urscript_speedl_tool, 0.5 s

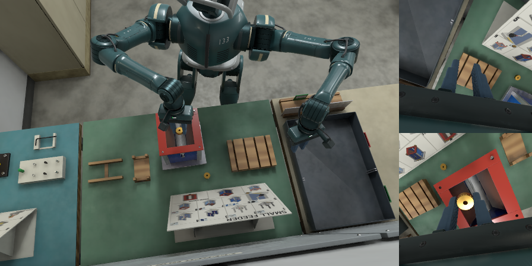R -76 926 363, 6 97 -24, -99 9 12, 27. L 354 935 300, 5 97 -24, -93 -4 -35, 24. Base. Camera 1209, 0 93 36, 100 0 0

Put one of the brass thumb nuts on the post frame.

speedl(in_tool([0.089, 0.092, 0.043, -0.16, -0.31, 0.34]), a=5) # right
rq_move(255) # right
speedl(in_tool([0.000, 0.000, 0.000, 0.00, 0.00, 0.00]), a=5) # left
rq_move(200) # left
set_base([0.001, 0.000, 0.000])
